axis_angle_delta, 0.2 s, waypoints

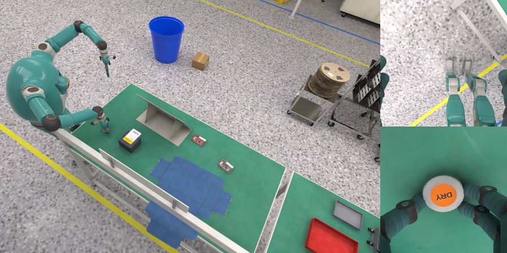R 437 -338 18, 7 4 -100, -19 98 3, 39, tips 0 -29 145, 12 29 147, -12 24 146. L 470 190 150, 0 0 -100, 0 -100 0, 126, tips 0 75 145, 12 -74 147, -12 -74 147. Base. Camera 717 -1384 1464, 20 55 -81, 97 -20 10

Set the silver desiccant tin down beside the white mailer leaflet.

right position: 0.0 0.0 1.2; gripper: 2.4; thumb: 0.0 0.7 -0.2; index: 0.0 -1.0 -0.2; middle: 0.0 -0.2 -0.1
base: 0.0 0.0 0.0
